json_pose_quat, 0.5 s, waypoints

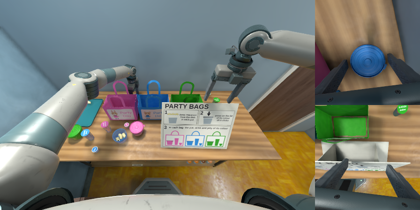R 501 -298 289, 0 0 -100, -15 -99 0, 101. L 790 191 16, 0 0 -100, 99 -16 0, 106. Base. Head 0 49. Camera 135 -1 662, 66 0 -75, 0 -100 0
{"right": {"position": [0.501, -0.298, 0.289], "rotation": [0.001, 0.997, -0.075, -0.002], "gripper": 0.101}, "left": {"position": [0.790, 0.191, 0.016], "rotation": [0.002, -0.763, -0.647, 0.001], "gripper": 0.106}, "base": [0.000, 0.000, 0.000], "head": [0.001, 0.849]}

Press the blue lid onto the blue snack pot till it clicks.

{"right": {"position": [0.501, -0.297, 0.290]}, "left": {"position": [0.790, 0.191, 0.018], "rotation": [0.001, -0.767, -0.641, 0.001], "gripper": 0.083}}
